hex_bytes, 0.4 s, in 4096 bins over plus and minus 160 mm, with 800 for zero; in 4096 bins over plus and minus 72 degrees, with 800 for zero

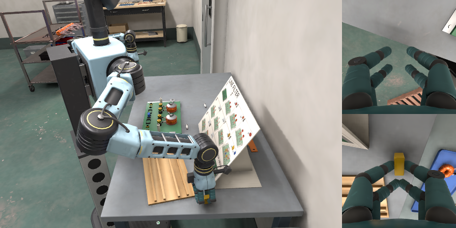R 70 682 551, 0 100 0, 19 0 -98, 10, tips 19 -13 130, 19 14 131, -19 6 128, -19 -5 128. L -260 564 1429, 0 100 0, 33 0 -94, 25, tips 19 20 131, 19 -20 131, -19 -20 131, -19 20 131. Base. Camera 713, -3 53 85, 100 6 0

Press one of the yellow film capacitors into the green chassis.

8A56383C07FE8037C8FFF8008008008008008008008008008008008008038047FF800800800C79800800800800800800800800800800800800800800800
